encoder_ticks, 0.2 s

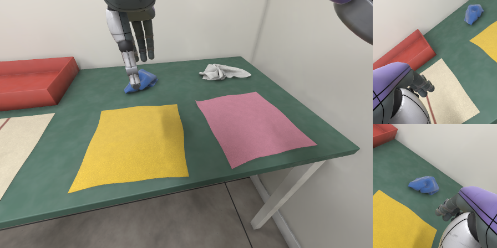R joints 148 19 -80 102 77 -98 80, 517 25 233, 0 0 -100, 100 0 0, 96, tips 15 -12 123, 21 106 124, 4 106 125, -13 107 122. L joints -15 74 98 128 96 -98 23, 344 402 209, 0 0 -100, -100 0 0, 96, tips 15 12 123, 21 -106 124, 4 -106 125, -13 -107 122. Torso joints 269. Base. Head -10 42. Camera 209 -15 357, 73 -13 -67, -17 -98 0
3733,2266,1142,3207,2926,933,2964,96,15,-12,123,21,106,124,4,106,125,-13,107,122,1873,2895,3167,3505,3137,933,2308,96,15,12,123,21,-106,124,4,-106,125,-13,-107,122,269,0,0,2048,1933,2527

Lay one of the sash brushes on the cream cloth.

3733,2265,1142,3206,2926,933,2964,96,15,-12,123,21,106,124,4,106,125,-13,107,122,1873,2895,3167,3504,3137,933,2307,96,15,12,123,21,-106,124,4,-106,125,-13,-107,122,269,0,30,2049,1934,2527
